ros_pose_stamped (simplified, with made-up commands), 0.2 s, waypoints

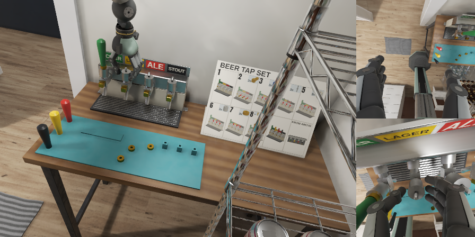R 647 -274 181, 0 0 -100, -7 -100 0, 41, tips 0 -30 145, 23 28 146, 0 29 147, -23 28 146. L 537 145 543, 0 0 -100, 0 -100 0, 126, tips 0 76 145, 23 -74 147, 0 -74 147, -23 -74 147. Base. Camera -111 -552 671, 75 5 -66, 17 -98 12
right_pose: {position: {x: 0.6472, y: -0.2739, z: 0.1814}, orientation: {x: -0.999, y: 0.036, z: 0.002, w: 0.000}}
right_gripper: {position: 0.0413}
right_thumb: {thumb_x: 0.0000, thumb_y: -0.0304, thumb_z: 0.1450}
right_index: {index_x: 0.0230, index_y: 0.0280, index_z: 0.1462}
right_middle: {middle_x: 0.0000, middle_y: 0.0286, middle_z: 0.1467}
right_ring: {ring_x: -0.0230, ring_y: 0.0277, ring_z: 0.1461}
left_pose: {position: {x: 0.5367, y: 0.1448, z: 0.5429}, orientation: {x: -1.000, y: 0.000, z: 0.001, w: 0.001}}
left_gripper: {position: 0.1261}
left_thumb: {thumb_x: 0.0000, thumb_y: 0.0757, thumb_z: 0.1449}
left_index: {index_x: 0.0230, index_y: -0.0740, index_z: 0.1466}
left_middle: {middle_x: 0.0000, middle_y: -0.0740, middle_z: 0.1466}
left_ring: {ring_x: -0.0230, ring_y: -0.0740, ring_z: 0.1466}
base: {forward: 0.0000, left: 0.0000, turn_left: 0.000}

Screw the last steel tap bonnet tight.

right_pose: {position: {x: 0.6473, y: -0.2742, z: 0.1812}, orientation: {x: -0.999, y: 0.040, z: 0.003, w: 0.000}}
right_gripper: {position: 0.0287}
right_thumb: {thumb_x: 0.0000, thumb_y: -0.0214, thumb_z: 0.1450}
right_index: {index_x: 0.0230, index_y: 0.0200, index_z: 0.1462}
right_middle: {middle_x: 0.0000, middle_y: 0.0229, middle_z: 0.1467}
right_ring: {ring_x: -0.0230, ring_y: 0.0197, ring_z: 0.1461}
left_pose: {position: {x: 0.5366, y: 0.1449, z: 0.5430}, orientation: {x: -1.000, y: 0.000, z: 0.002, w: 0.001}}
base: {forward: 0.0001, left: 0.0000, turn_left: 0.000}
